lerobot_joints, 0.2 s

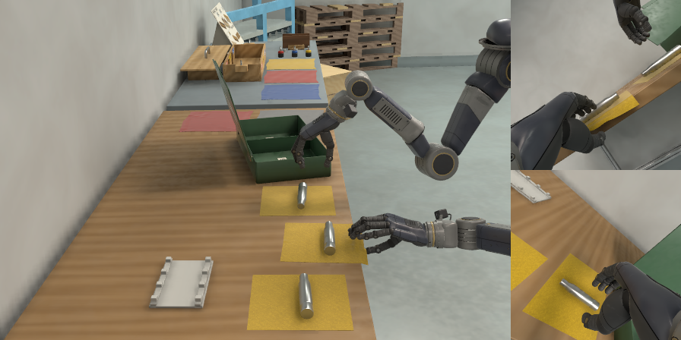R joints -23 42 16 92 -15 -95 1, 575 -116 952, -1 0 -100, 100 0 -1, 50, tips 15 14 124, 21 79 126, 4 79 125, -12 80 122, -28 81 109. L joints 84 36 -146 102 -77 -59 109, 456 117 831, 77 -3 -64, -64 3 -77, 50, tips 15 -34 125, 21 -99 126, 4 -99 125, -12 -99 122, -27 -96 106. Torso joints 564. Base. Camera 621 1350 1542, 7 -92 -38, -100 -6 -4
{"right_j1.pos": -23.3, "right_j2.pos": 41.6, "right_j3.pos": 16.3, "right_j4.pos": 91.8, "right_j5.pos": -15.1, "right_j6.pos": -94.6, "right_j7.pos": 1.1, "right_grip.pos": 52, "right_thumb_x.pos": 15.3, "right_thumb_y.pos": 14.5, "right_thumb_z.pos": 124.3, "right_index_x.pos": 21.2, "right_index_y.pos": 79.3, "right_index_z.pos": 125.8, "right_middle_x.pos": 3.9, "right_middle_y.pos": 79.3, "right_middle_z.pos": 125.4, "right_ring_x.pos": -12.1, "right_ring_y.pos": 79.5, "right_ring_z.pos": 121.7, "right_little_x.pos": -27.8, "right_little_y.pos": 81.4, "right_little_z.pos": 109.4, "left_j1.pos": 84.4, "left_j2.pos": 35.6, "left_j3.pos": -146.1, "left_j4.pos": 102.2, "left_j5.pos": -77.5, "left_j6.pos": -59.1, "left_j7.pos": 108.6, "left_grip.pos": 52, "left_thumb_x.pos": 15.3, "left_thumb_y.pos": -34.0, "left_thumb_z.pos": 124.5, "left_index_x.pos": 20.8, "left_index_y.pos": -98.7, "left_index_z.pos": 125.5, "left_middle_x.pos": 4.0, "left_middle_y.pos": -98.8, "left_middle_z.pos": 125.2, "left_ring_x.pos": -12.3, "left_ring_y.pos": -99.1, "left_ring_z.pos": 121.6, "left_little_x.pos": -27.3, "left_little_y.pos": -96.3, "left_little_z.pos": 106.4, "t1.pos": 564.3, "forward.pos": 0.0, "left.pos": 0.0, "turn_left.pos": 0.0}

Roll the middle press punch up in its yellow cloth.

{"right_j1.pos": -23.3, "right_j2.pos": 41.6, "right_j3.pos": 16.3, "right_j4.pos": 91.8, "right_j5.pos": -15.1, "right_j6.pos": -94.5, "right_j7.pos": 1.1, "right_grip.pos": 52, "right_thumb_x.pos": 15.4, "right_thumb_y.pos": 14.8, "right_thumb_z.pos": 124.3, "right_index_x.pos": 21.1, "right_index_y.pos": 79.4, "right_index_z.pos": 125.7, "right_middle_x.pos": 4.0, "right_middle_y.pos": 78.9, "right_middle_z.pos": 125.4, "right_ring_x.pos": -12.1, "right_ring_y.pos": 79.7, "right_ring_z.pos": 121.7, "right_little_x.pos": -26.9, "right_little_y.pos": 81.4, "right_little_z.pos": 109.2, "left_j1.pos": 83.8, "left_j2.pos": 35.0, "left_j3.pos": -144.8, "left_j4.pos": 100.8, "left_j5.pos": -77.6, "left_j6.pos": -58.2, "left_j7.pos": 109.2, "left_grip.pos": 51, "left_thumb_x.pos": 15.4, "left_thumb_y.pos": -34.1, "left_thumb_z.pos": 124.5, "left_index_x.pos": 20.8, "left_index_y.pos": -98.9, "left_index_z.pos": 125.5, "left_middle_x.pos": 4.1, "left_middle_y.pos": -98.8, "left_middle_z.pos": 125.1, "left_ring_x.pos": -12.1, "left_ring_y.pos": -99.0, "left_ring_z.pos": 121.8, "left_little_x.pos": -27.9, "left_little_y.pos": -98.7, "left_little_z.pos": 105.5, "t1.pos": 564.3, "forward.pos": -0.2, "left.pos": -0.2, "turn_left.pos": 0.0}
